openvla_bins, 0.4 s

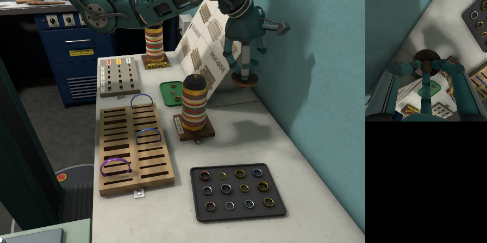R 160 -133 692, 13 77 62, -91 34 -23, 18, tips 0 -19 153, 17 10 153, -11 6 150. Base. Camera 1325, 1 -77 -64

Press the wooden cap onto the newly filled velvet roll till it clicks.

61 116 93 128 130 131 6 128 128 128 129 128 128 128 128 128 128 128 128
